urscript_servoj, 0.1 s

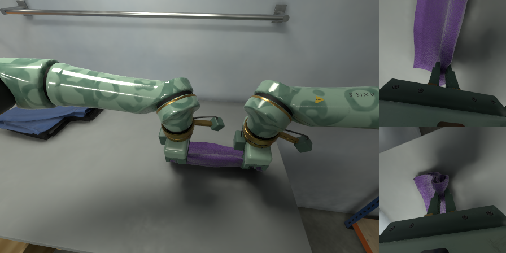R joints 116 27 -106 107 -121 90 144, 530 -93 876, 21 0 -98, -98 0 -21, 12. L joints 115 25 -104 106 -123 91 145, 525 77 874, 21 0 -98, -98 0 -21, 13. Torso joints 209. Base. Head 8 40. Camera 209 12 1252, 76 11 -64, 14 -99 0
servoj([2.0278, 0.4783, -1.8441, 1.8613, -2.1155, 1.5623, 2.5055]) # right
rq_move(228) # right
servoj([1.9993, 0.4421, -1.8132, 1.8558, -2.1483, 1.5927, 2.5274]) # left
rq_move(225) # left
set_torso([0.209])
set_base([0.000, 0.000, 0.0000])
set_head([0.1410, 0.6978])

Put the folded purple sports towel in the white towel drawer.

servoj([2.0801, 0.4847, -1.8257, 1.8814, -2.1251, 1.5883, 2.5076]) # right
rq_move(240) # right
servoj([2.0536, 0.4520, -1.7934, 1.8783, -2.1555, 1.6190, 2.5274]) # left
rq_move(236) # left
